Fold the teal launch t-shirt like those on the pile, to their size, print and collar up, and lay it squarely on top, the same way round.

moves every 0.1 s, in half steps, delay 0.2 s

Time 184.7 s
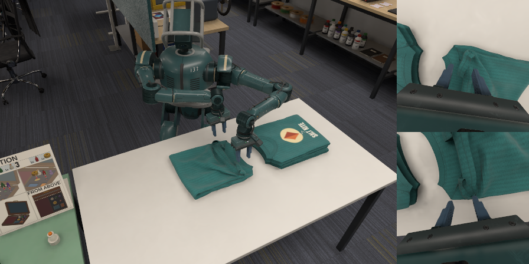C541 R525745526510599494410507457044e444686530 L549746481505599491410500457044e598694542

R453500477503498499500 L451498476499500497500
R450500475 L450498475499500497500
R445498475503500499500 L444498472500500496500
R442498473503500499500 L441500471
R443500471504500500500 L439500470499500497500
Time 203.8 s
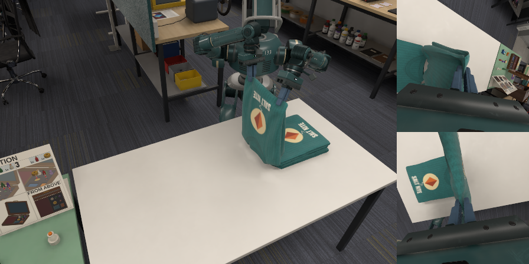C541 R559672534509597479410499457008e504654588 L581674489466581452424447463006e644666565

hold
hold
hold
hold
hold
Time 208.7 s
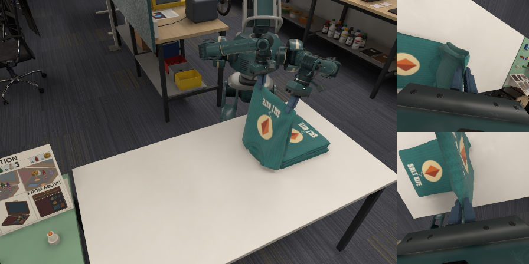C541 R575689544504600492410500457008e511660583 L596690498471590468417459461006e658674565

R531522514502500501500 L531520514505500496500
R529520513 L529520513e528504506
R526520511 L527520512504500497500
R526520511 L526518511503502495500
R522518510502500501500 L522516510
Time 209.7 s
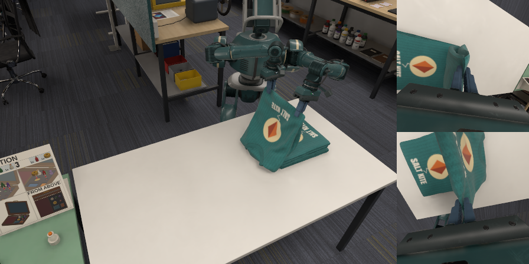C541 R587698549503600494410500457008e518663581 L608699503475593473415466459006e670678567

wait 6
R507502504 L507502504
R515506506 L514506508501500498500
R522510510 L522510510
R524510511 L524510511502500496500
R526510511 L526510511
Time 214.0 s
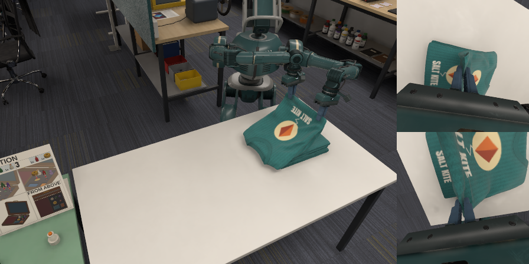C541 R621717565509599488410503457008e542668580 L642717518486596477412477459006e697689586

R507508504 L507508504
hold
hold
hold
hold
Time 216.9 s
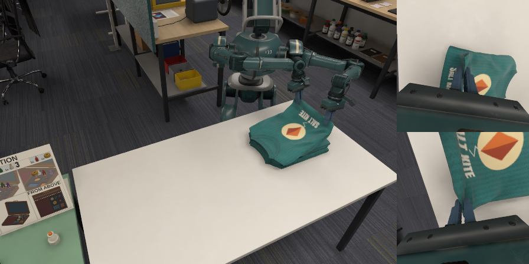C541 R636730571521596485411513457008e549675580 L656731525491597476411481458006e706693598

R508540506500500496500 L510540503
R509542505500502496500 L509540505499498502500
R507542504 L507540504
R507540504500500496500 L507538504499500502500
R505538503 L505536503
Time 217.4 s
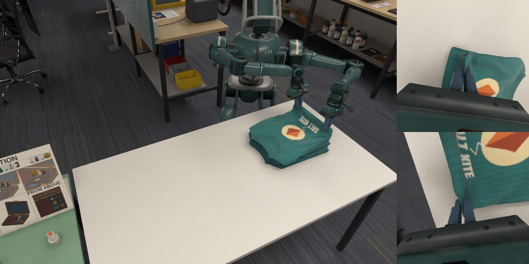C541 R638742573524596485411516458008e550680579 L659741526490596474412480457006e708696602

R504536502 L505534503
R502532501501500498500 L504530502e503498504
R499528502 L502526501
R499516502 L500516500
hold
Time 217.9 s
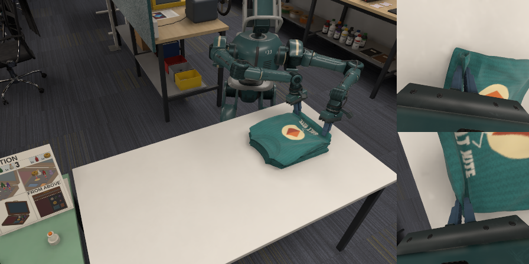C541 R639751573527595485411518458008e550685579 L660750527490596474412479458007e709697603

R500504500500500500500
hold
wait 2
R502502501500500500510 L503500499501500498507
R504500500501500498514 L504498500503500499515
R506496501502500496500 L506498501503500499500
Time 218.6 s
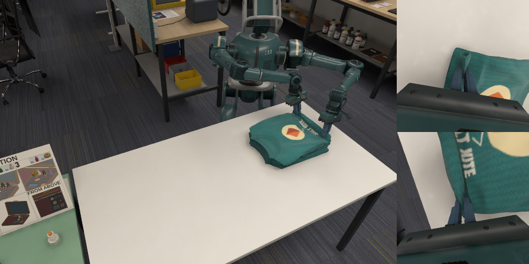C541 R639751573527595485411519458010e550685579 L660750527490596474412479458007e709697603

R506494501500500496508 L508496502502500496510
R507496504500500496500 L507496504
R507498504503500495508 L507498504502500496508
R507496504503500495500 L507498504
R507496504502500496510 L507498504502500496509
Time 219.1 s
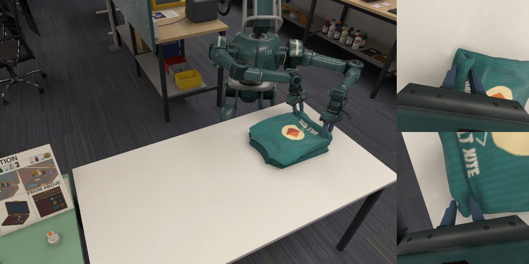C541 R641750574530594485412522458034e550686578 L662750528492597475411482458034e709697603

R507496504502500496500 L507498504
R507498504503500495510 L508498502501500498510
R508496502503500495500 L508498502502500496500
R508496502502500496500 L507498504
R505498503
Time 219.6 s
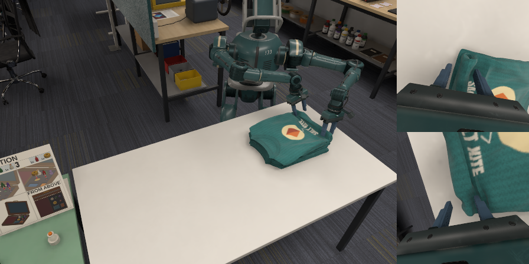C541 R643749575534593488413527459056e550687578 L664749528494597477411485457056e709696604

R502498501 L502498501
R500486500 L498486499
R498474499 L498474499
R498468499 L498468499
R496468498 L496466498
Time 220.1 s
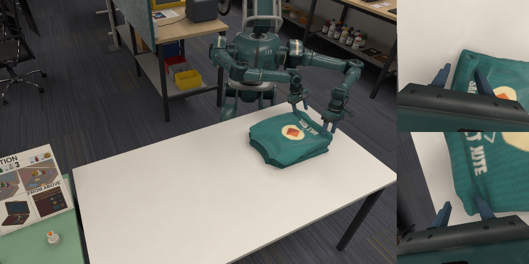C541 R644747575535593488413528459056e550685578 L664747529495597477411486457056e709696604

R492460498 L492460498
R486452497 L488454498
R483450498 L483448498
R485452499 L483452498
R491470500 L490470497
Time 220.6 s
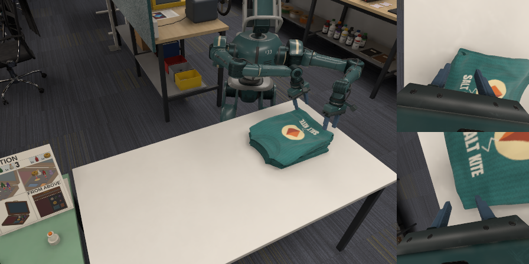C541 R641736575535593488413528459056e546680578 L662736528495597477411486457056e708694601

R496490498
hold
hold
R487486502501500503503 L500486509501500498503
R473470504503498506505 L501472519503500499505
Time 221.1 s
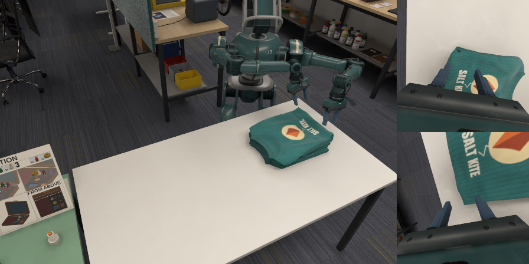C541 R639730575535593488413528459056e545678578 L661731528495597477411486457056e707693600

R461460504504498509500 L502462526504500500500
R455458503503498511503 L502460530507502499503
R451456503505498512500 L502460535507502499500
R445456500505498512500 L502460538507500499500
R441462500505498512500 L502460539507500499500
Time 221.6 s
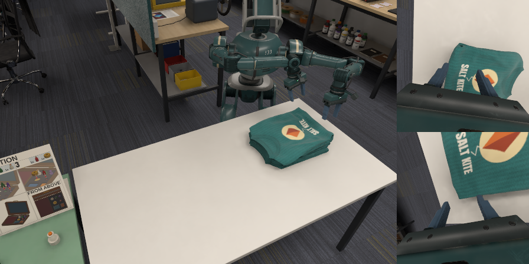C541 R631722575529595491412523458064e539672578 L661722534496598481410488457064e708691601

R438466501505498512505 L500464543506502501505
R435468499504498514500 L500466547505502503500
R433468498504500514503 L500468550507500504503
R430470494504500514500 L499470552507500504500
R430474494504500514500 L497474553506502506500
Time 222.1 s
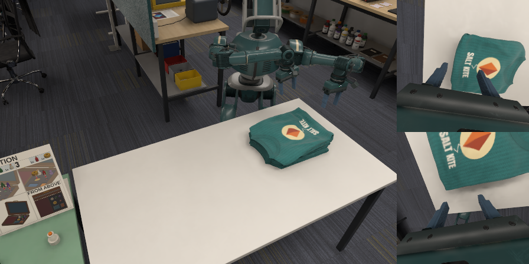C541 R614712575518598496411515457072e528667579 L661712546495599486410489457072e710689605

R430478494502500513500e459482510 L496476554504502505500
R433480494502498513505 L497478553505500503505
R434484492502498513500 L496482550505500503500
R437488491503500511503 L497486548504500505503
R443492492504500509500 L496488546504500505500
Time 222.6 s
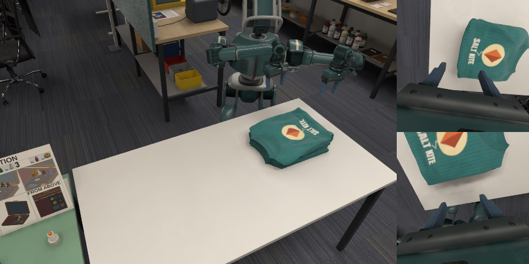C541 R595705573507600498410506457077e516664581 L660706560491599491410488457077e712689611

R451494494502500508500 L497492539505502503500
R471498496 L498496521
hold
L500500500
hold
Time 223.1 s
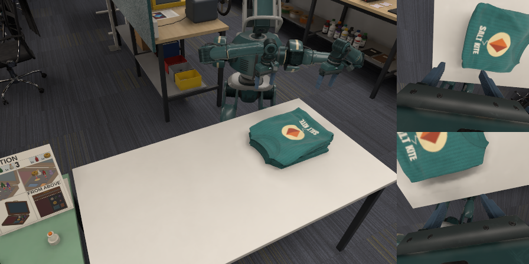C541 R583703572501600500410501457080e510664582 L659703569488599494410487458080e713689615

hold
hold
hold
hold
hold
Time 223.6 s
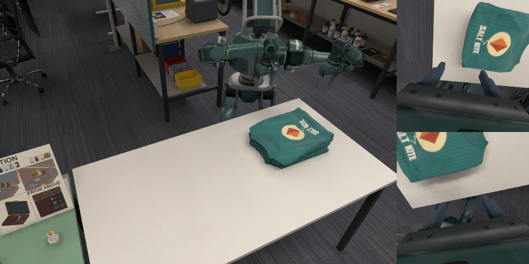C541 R583704572501600500410501457080e510664582 L659703569488599494410487458080e713689615

hold
hold
hold
hold
hold
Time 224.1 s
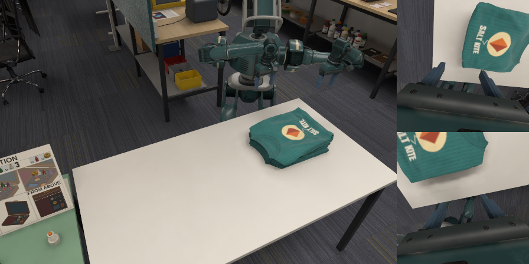C541 R583704572501600500410501457080e510664582 L659703569488599494410487458080e713689615

done
